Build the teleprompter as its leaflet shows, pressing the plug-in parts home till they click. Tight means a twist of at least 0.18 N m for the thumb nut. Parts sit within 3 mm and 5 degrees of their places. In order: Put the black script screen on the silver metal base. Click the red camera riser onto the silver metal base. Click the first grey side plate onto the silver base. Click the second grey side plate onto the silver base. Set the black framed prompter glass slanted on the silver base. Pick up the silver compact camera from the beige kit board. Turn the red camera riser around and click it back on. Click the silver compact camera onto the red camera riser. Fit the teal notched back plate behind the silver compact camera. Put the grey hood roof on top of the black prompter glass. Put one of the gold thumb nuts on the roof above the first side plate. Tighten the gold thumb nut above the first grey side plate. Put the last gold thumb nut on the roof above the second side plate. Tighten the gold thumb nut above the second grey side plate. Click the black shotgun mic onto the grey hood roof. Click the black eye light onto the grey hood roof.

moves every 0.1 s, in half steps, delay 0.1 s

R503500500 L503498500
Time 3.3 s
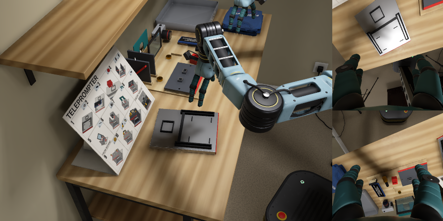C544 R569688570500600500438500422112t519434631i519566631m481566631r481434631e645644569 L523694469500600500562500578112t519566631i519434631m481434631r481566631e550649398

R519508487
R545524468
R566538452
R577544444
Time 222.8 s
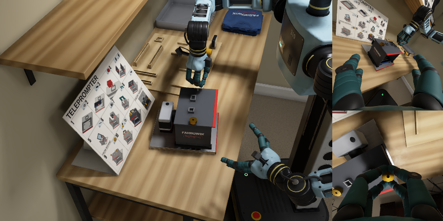C544 R518709499500600500555500583000t519494631i519507630m481508631r481495631e538661572 L545702413449520584566447553112t519566631i519434631m481434631r481566631e641655370

R502506501500500500500
hold
hold
Ri500496499
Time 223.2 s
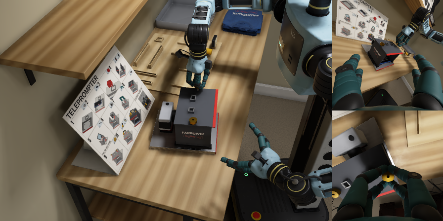C544 R518711498500600500554500584000t519494630i519507630m481508631r481495631e538662572 L545702413449520584566447553112t519566631i519434631m481434631r481566631e641655370

hold
R502500504
R503500507
hold
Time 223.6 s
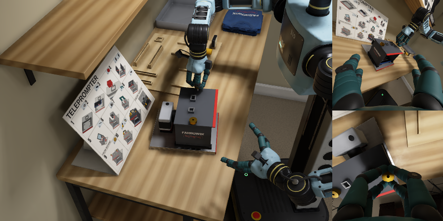C544 R518711498500600500554500584000t519494630i519508631m481508631r481495631e538662572 L545702413449520584566447553112t519566631i519434631m481434631r481566631e641655370

hold
hold
hold
R502500501500488500500
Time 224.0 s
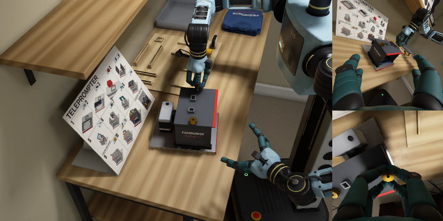C544 R518711499500600500554500584000t519494630i519507631m481508631r481495631e538662572 L545702413449520584566447553112t519566631i519434631m481434631r481566631e641655370

R503502500500476500500
R503504500500468500500
R503506500499468502500
R502510501499478502500
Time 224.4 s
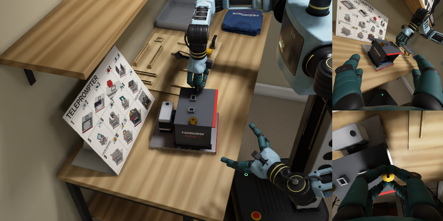C544 R518712498500600500544500590000t519494630i519507631m481508631r481495631e538662572 L545702413449520584566447553112t519566631i519434631m481434631r481566631e641655370

R502512501
R503512502
R503508502500502500500
R502504504500512500500
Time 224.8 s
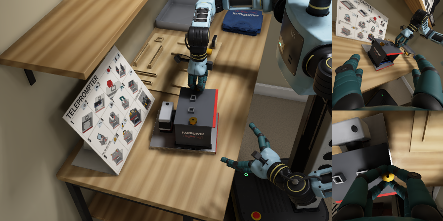C544 R518714498500600500535500594000t519494631i519507631m481508631r481495631e538663572 L545702413449520584566447553112t519566631i519434631m481434631r481566631e641655370

R502504504500528500500t500503499i500496498
R502502504500564500500m500495498
R502502504500600500500t500503499i500496498m500494498r500506497
R503502502500626500500
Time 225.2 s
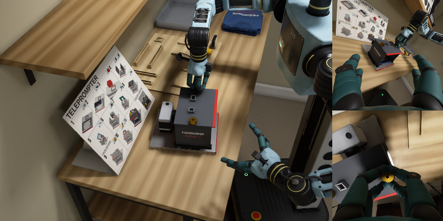C544 R518715498500600500557500582000t519494630i519505630m481508631r481495631e538664572 L545702413449520584566447553112t519566631i519434631m481434631r481566631e641655370

R503502502500634500500e500504497
R502500501500636500500
R502500501500634500500
R503500502500634500500
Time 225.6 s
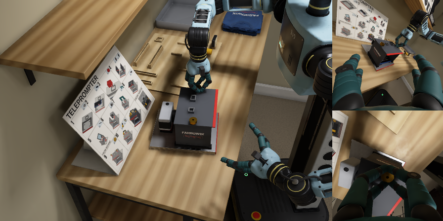C544 R518715498500600500599500515000t519495630i519505629m481508631r481496630e538665572 L545702413449520584566447553112t519566631i519434631m481434631r481566631e641655370

R503500502500634500500
R502500504500636500500
R502500504500636500500
R503500502500634500500
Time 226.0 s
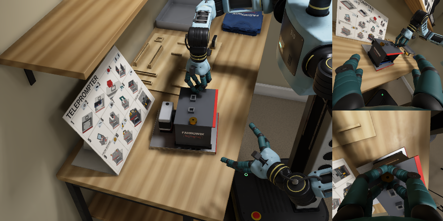C544 R518715498500600500578500437000t519495630i519505629m481508631r481496630e539667572 L545702413449520584566447553112t519566631i519434631m481434631r481566631e641655370

R503500502500634500500e501508498
R503500502500634500500
R503500502498636499500
R503500502498636499500
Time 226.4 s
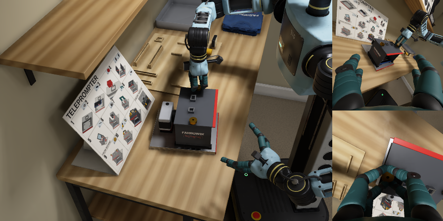C544 R518715498500600500517500402000t519495630i519505629m481507630r481497630e539669571 L545702413449520584566447553112t519566631i519434631m481434631r481566631e641655370

R503500502500634500500
R502500501500634500500
R502500501500634500500
R502500501499636502500e504514498
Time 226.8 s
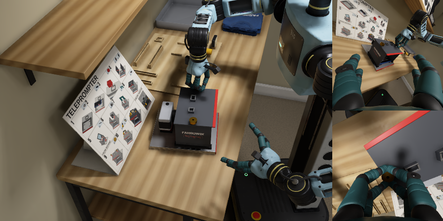C544 R518715498500600500431500427000t519495630i519505629m481507630r481497629e540672571 L545702413449520584566447553112t519566631i519434631m481434631r481566631e641655370

R502500501499636502500e500498500
R502500501500634500500e498490503
R500500503500634500500
R500500503500634500500
